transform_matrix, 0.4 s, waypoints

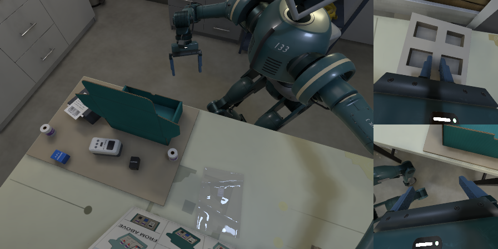R 371 -161 108, 14 48 -87, 96 -28 0, 110. L 285 771 76, -38 48 -79, 78 62 0, 20. Base. Camera 639 421 810, -19 -42 -89, -90 43 -1
right matrix: 0.238 0.961 0.138 0.371 0.833 -0.275 0.479 -0.161 0.499 0.001 -0.867 0.108; gripper: 0.110
left matrix: -0.491 0.784 -0.380 0.285 0.620 0.621 0.480 0.771 0.612 0.000 -0.791 0.076; gripper: 0.020
base: 0.000 0.000 0.000

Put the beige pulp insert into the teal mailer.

right matrix: 0.238 0.961 0.139 0.371 0.833 -0.276 0.479 -0.161 0.499 0.001 -0.867 0.108
left matrix: -0.339 0.902 -0.267 0.295 0.716 0.432 0.549 0.731 0.611 -0.005 -0.792 0.128; gripper: 0.009
